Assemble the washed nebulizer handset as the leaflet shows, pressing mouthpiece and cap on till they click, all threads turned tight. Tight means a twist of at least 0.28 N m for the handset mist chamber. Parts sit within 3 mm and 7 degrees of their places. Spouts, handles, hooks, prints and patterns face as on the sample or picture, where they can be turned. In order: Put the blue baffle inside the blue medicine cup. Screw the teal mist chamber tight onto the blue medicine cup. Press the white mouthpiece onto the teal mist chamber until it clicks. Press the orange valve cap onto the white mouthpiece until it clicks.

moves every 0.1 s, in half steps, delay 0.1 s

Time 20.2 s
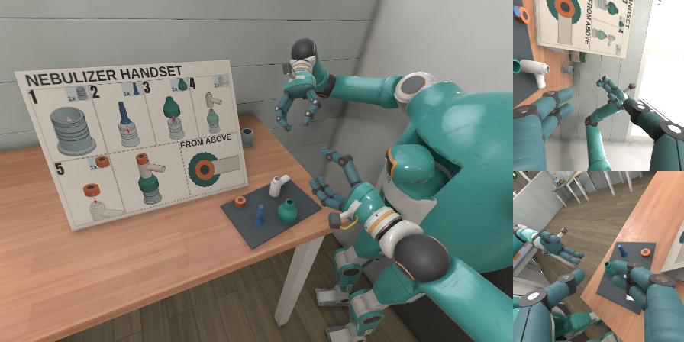C540 R530575388488553416422547541038t500472645i512527646m488527646e577587487 L543584351452498588500400498068t500543645i512458647m488458647e608577235

R480514479510506485500i500501500m500501500 L493520543474494528500e437440534
R478518479510508485500 L496524545472494528500e436452538
R477514475511508487500 L495520551466494534500
R475522468515506488500 L494524562455494541500
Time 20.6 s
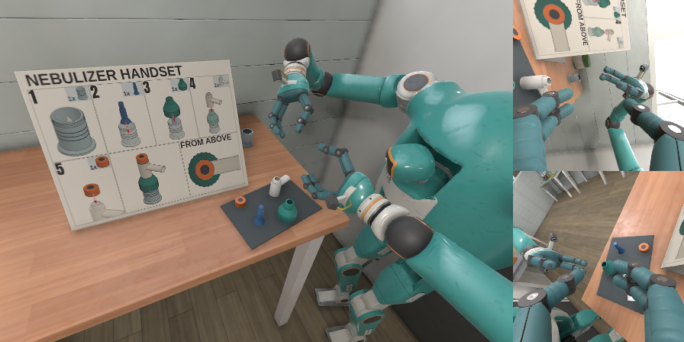C540 R526578384490560421430552548039t500471645i512527647m488527647e571583482 L541588360448504585521404517068t500543645i512458647m488458647e595564242

R470522465520504490500 L492524571444494546500
R469528461524502496500 L487530580434494549500
R470534452528498503500 L481532590429496550500
R473540447530494511500 L476532596432496545500
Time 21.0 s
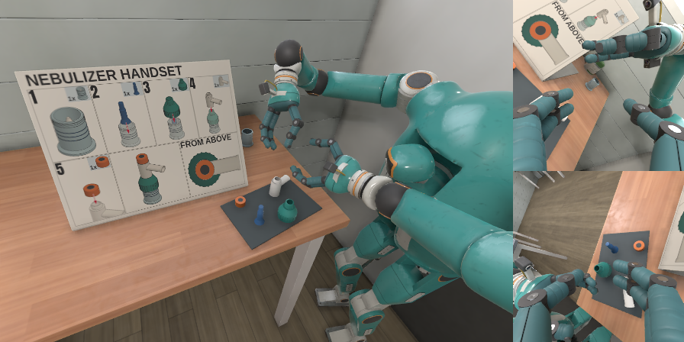C540 R520583377493570429434550556039t500471645i512528647m488528647e562579472 L539593374442517579546426550068t500543645i512458647m488458647e575548262

R477540446529494517500 L472532597440496537500
R483540445529494521500 L470534595450494530500
R487542443527496522500 L470534595461494525500
R487542445524498520500 L467536594472494520500
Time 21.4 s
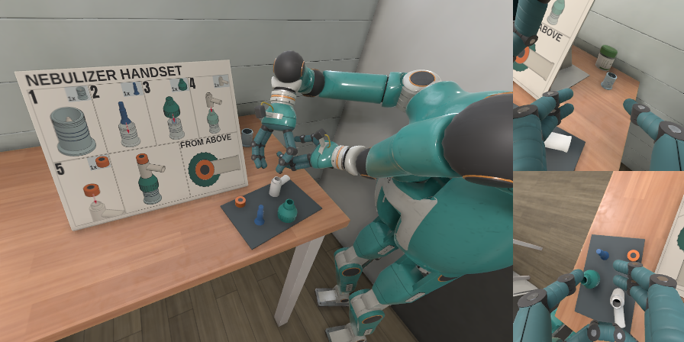C540 R515594363486584448426526562039t500471645i512528647m488528647e554575457 L531602397430532564560476577068t500543645i512458647m488458647e565532301

R488540449522498519500 L465536594480492518500
R490534455519500516500 L465538594486492516500
R494528462516502512500 L465538594492492515500
R497522472511502509500 L467536586497492511500
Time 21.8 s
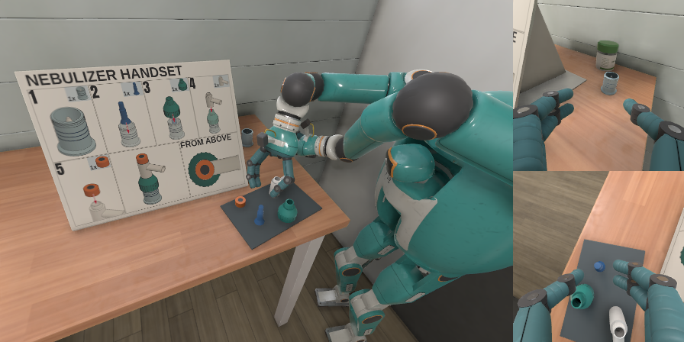C540 R512601354476589461424508564039t500471645i512528647m488528647e550573444 L524609415423532556558495582068t500543645i512458647m488458647e565536331

R497516480508502506500 L471534576501494510500
R497508488 L475526561504494507500
R498502494501500502500 L482520542503496505500
L490512523
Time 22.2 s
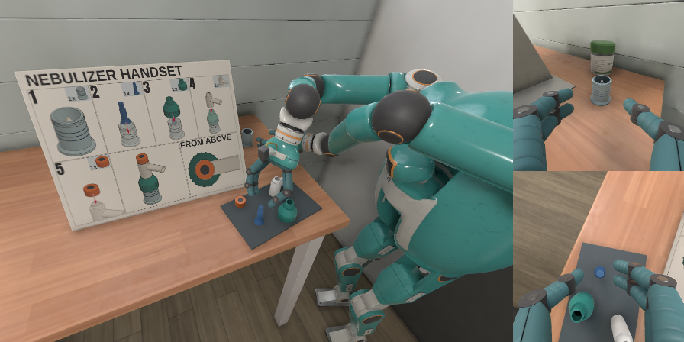C540 R511605349471590467425500566039t500471645i512528647m488528647e548573438 L517616432418525551553500585068t500543645i512458647m488458647e569549347

L496504507502500499500
L500500500
hold
R500502500t500501500i500498500m500498500
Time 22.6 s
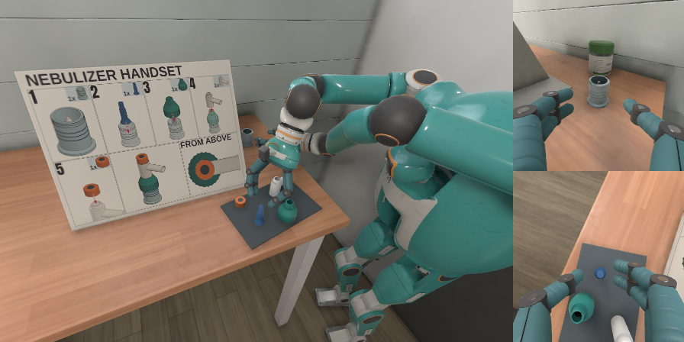C540 R511605349471590467425500566039t500471645i512528647m488528647e548573438 L516617434417524551552500585068t500543645i512458647m488458647e569552350

R501510502t500504500i500495500m500495500 L491508506
R502522501e502504506 L479518514
R502530501t500504500i500496500m500496500 L470524519
R502534501t500505499i500496499m500496499 L465526522
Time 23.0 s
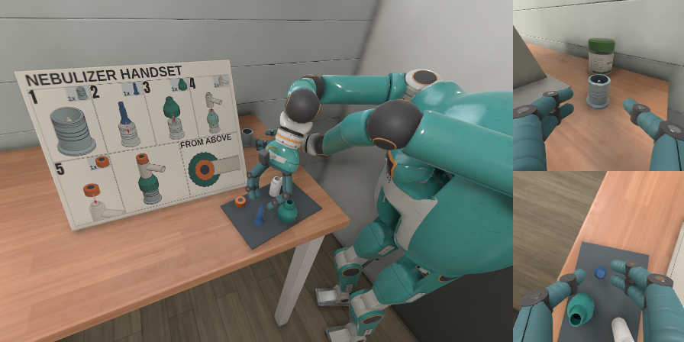C540 R511607349471590467425500566033t500474645i512524647m488524647e549574439 L514619435417524551552500585068t500543645i512458647m488458647e570555351

R502534501t500500501i500499500m500499500 L463524524
R500528500t500505499i500496499m500496499 L463520524
R500516500t500499501i500501501m500501501 L466516522
L471514516
